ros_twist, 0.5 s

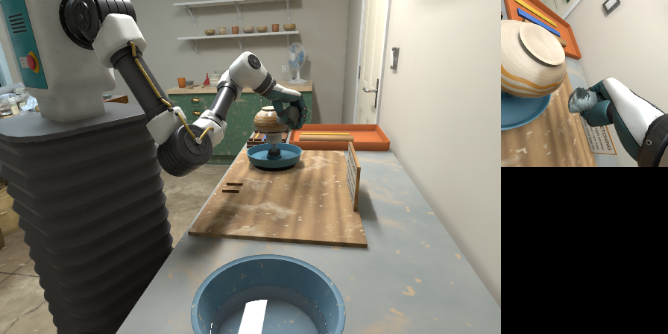R 412 -418 177, 4 -29 -95, 92 -36 15, 0, tips 15 47 121, 23 59 125, 4 56 125, -13 51 122, -28 54 109. Base. Camera -406 -890 412, 73 58 -36, 60 -80 -5

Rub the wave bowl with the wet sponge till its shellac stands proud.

twist: {linear: {x: 0.013, y: -0.002, z: 0.075}, angular: {x: -0.87, y: -0.35, z: 0.53}}
gripper: {position: 0.000}
thumb: {thumb_x: 0.000, thumb_y: 0.000, thumb_z: 0.000}
index: {index_x: 0.000, index_y: 0.000, index_z: 0.000}
middle: {middle_x: 0.000, middle_y: 0.000, middle_z: 0.000}
ring: {ring_x: 0.000, ring_y: 0.000, ring_z: 0.000}
little: {little_x: 0.000, little_y: 0.000, little_z: 0.000}
cmd_vel: {linear: {x: 0.000, y: 0.000}, angular: {z: 0.000}}
